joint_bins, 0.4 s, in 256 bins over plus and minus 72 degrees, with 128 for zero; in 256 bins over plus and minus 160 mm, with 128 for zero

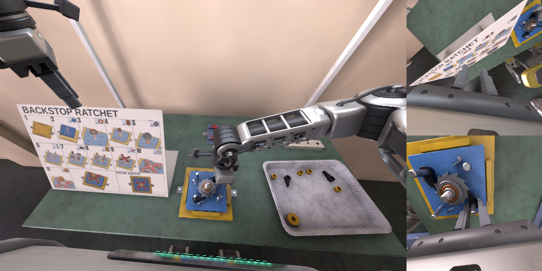R joints 81 21 -109 115 -107 74 1, 313 -38 43, 0 0 -100, 99 12 0, 18. L joints 137 69 -113 117 114 -102 0, 345 304 331, 0 0 -100, -73 -68 0, 30. Torso joints 473. Base. Head 4 50. Camera 117 5 502, 64 4 -77, 7 -100 0

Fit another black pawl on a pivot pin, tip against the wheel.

128 128 128 128 128 128 128 78 128 128 128 128 128 128 128 69 128 128 128 128 128 128
